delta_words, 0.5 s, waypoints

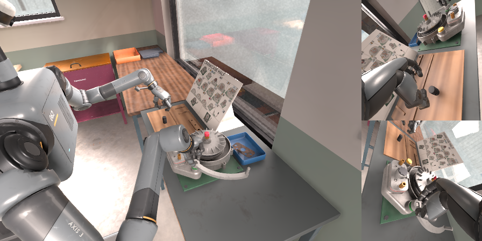R 8 569 534, 18 98 -7, 32 1 95, 18, tips 17 30 124, 25 66 125, 6 63 125, -13 40 67. L -147 600 968, -1 100 0, -91 -1 41, 20, tips 17 -21 107, 26 -71 109, 6 -44 75, -13 -40 67. Base. Camera 702, -5 58 82, 100 8 0

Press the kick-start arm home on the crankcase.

R up 9 away 1 close 4t500500499i500495500m500499500r500500500 L down 1t500500500i500500500m500500499r500500500 B500500500
